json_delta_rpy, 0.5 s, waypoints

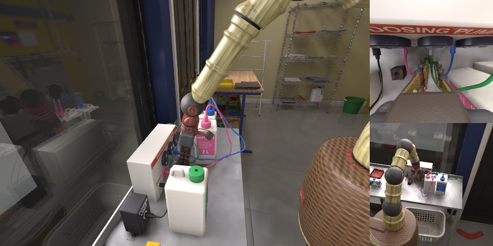R 654 34 67, 21 -10 -97, 20 -97 15, 14. Camera 383 574 539, 39 -81 -44, -91 -41 -5

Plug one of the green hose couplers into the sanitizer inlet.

{"arm": {"position": {"x": 13.0, "y": 2.5, "z": -0.3}, "rotation": {"roll": 0.2, "pitch": 0.0, "yaw": 0.2}, "grip": 0.00}}
